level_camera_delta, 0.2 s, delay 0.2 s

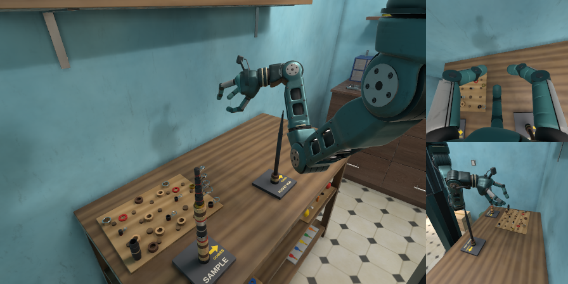R 42 288 822, -62 65 45, 78 56 26, 44, tips 0 -30 152, 26 15 152, -26 15 153. Base. Camera 625, -2 49 87, 100 3 0

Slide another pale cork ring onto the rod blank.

R453563436491491503501t500500500i500499500m500500500 B500500500
